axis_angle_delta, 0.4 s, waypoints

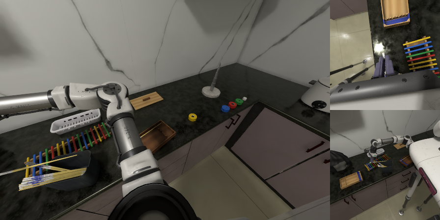R 488 502 1097, -23 32 -92, 92 39 -10, 5. Base. Head -14 43. Camera 250 -20 1477, 71 -17 -68, -24 -97 0

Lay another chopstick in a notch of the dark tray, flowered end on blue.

position: 0.8 -5.3 1.0; rotation: -0.86 -0.51 -0.05 19.1; gripper: 0.0
base: 0.0 0.0 0.0
